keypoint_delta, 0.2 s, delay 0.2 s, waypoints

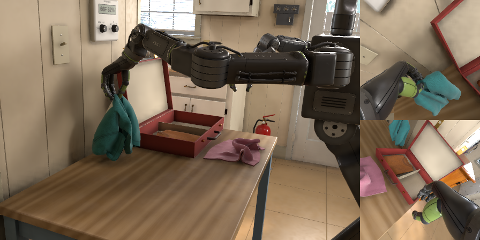R 275 261 1455, 0 100 0, -100 0 -4, 40, tips 15 20 124, 21 74 125, 4 74 125, -13 75 122, -27 76 109. L -196 242 1110, 0 100 -1, 93 0 -37, 0, tips 15 -43 122, 21 -58 125, 4 -56 125, -13 -52 122, -27 -54 109. Base. Camera 461, 1 27 96, 100 -4 0

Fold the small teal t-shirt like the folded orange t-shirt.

R500500499500500502500500501t500500500i500499500m500499500r500500500l500500500 L517517493t502489495i499510496m500504498r500500500l500499500 B500499500
